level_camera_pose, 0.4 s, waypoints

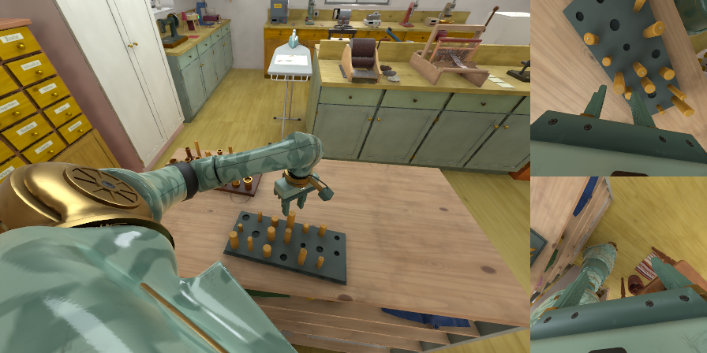R 444 245 -117, -1 100 1, 70 1 -71, 110. L 81 491 374, 0 100 1, -87 0 -50, 42. Base. Camera 613, 0 70 72, 100 0 0
R611561221499600501570501429110 L520623344500600501413500450042 B500500500

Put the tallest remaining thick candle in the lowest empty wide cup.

L520632344
